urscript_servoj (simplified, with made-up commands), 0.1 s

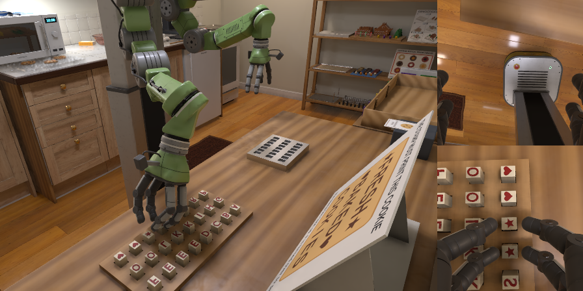R joints 39 -9 71 33 126 98 -58, 412 -594 51, -7 -46 -88, -99 16 0, 25, tips 18 -20 146, 18 20 146, -18 20 146, -18 -20 146. L joints -4 -60 90 84 115 153 -151, 343 181 128, 0 0 -100, 0 -100 0, 126, tips 18 74 147, 18 -74 147, -18 -74 147, -18 74 147. Torso joints 769. Base. Camera 773 -978 486, -42 78 -46, 89 46 -2
right: servoj([0.6758, -0.1502, 1.2305, 0.5837, 2.1976, 1.7030, -1.0164])
right: rq_move(205)
right: set_thumb([0.018, -0.020, 0.146])
right: set_index([0.018, 0.020, 0.146])
right: set_middle([-0.018, 0.020, 0.146])
right: set_ring([-0.018, -0.020, 0.146])
left: servoj([-0.0612, -1.0459, 1.5768, 1.4724, 2.0139, 2.6753, -2.6371])
left: rq_move(0)
left: set_thumb([0.018, 0.074, 0.147])
left: set_index([0.018, -0.074, 0.147])
left: set_middle([-0.018, -0.074, 0.147])
left: set_ring([-0.018, 0.074, 0.147])
set_torso([0.769])
set_base([0.000, 0.000, 0.0000])

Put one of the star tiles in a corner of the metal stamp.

right: servoj([0.6748, -0.1455, 1.2124, 0.5752, 2.2065, 1.6794, -0.9966])
right: rq_move(215)
right: set_thumb([0.018, -0.017, 0.146])
right: set_index([0.018, 0.016, 0.146])
right: set_middle([-0.018, 0.016, 0.146])
right: set_ring([-0.018, -0.016, 0.147])
set_base([0.000, 0.000, 0.0002])
